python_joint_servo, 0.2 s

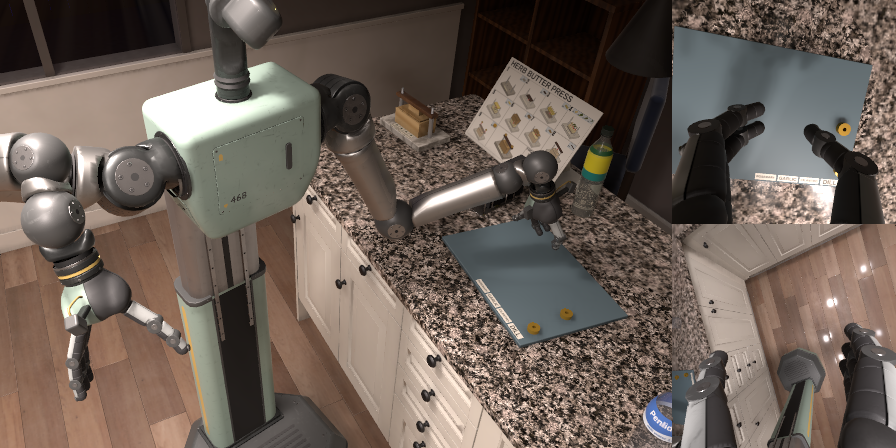R joints 40 114 -5 139 -75 26 -104, 380 -385 451, 43 8 -90, -38 -89 -26, 126, tips 0 -75 145, 23 74 147, 0 74 147, -23 74 147. L joints 11 16 52 103 -10 -104 122, 385 666 147, 13 27 -95, 96 -26 6, 44, tips 0 32 145, 23 -30 147, 0 -30 147, -23 -100 131. Torso joints 922. Base. Camera 1014 -520 1187, -60 48 -63, 62 79 1
right.servo_j([0.695, 1.991, -0.087, 2.422, -1.302, 0.455, -1.816])
right.gripper.move(0.126)
right.move_thumb(0.000, -0.075, 0.145)
right.move_index(0.023, 0.074, 0.147)
right.move_middle(0.000, 0.074, 0.147)
right.move_ring(-0.023, 0.074, 0.147)
left.servo_j([0.189, 0.271, 0.912, 1.794, -0.181, -1.823, 2.121])
left.gripper.move(0.044)
left.move_thumb(0.000, 0.032, 0.145)
left.move_index(0.023, -0.030, 0.147)
left.move_middle(0.000, -0.030, 0.147)
left.move_ring(-0.023, -0.100, 0.131)
torso.move(0.922)
base.move(0.000, 0.000, 0.000)

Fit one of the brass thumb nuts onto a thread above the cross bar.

left.servo_j([0.273, 0.293, 0.821, 1.640, -0.191, -1.836, 2.085])
left.move_ring(-0.023, -0.103, 0.129)
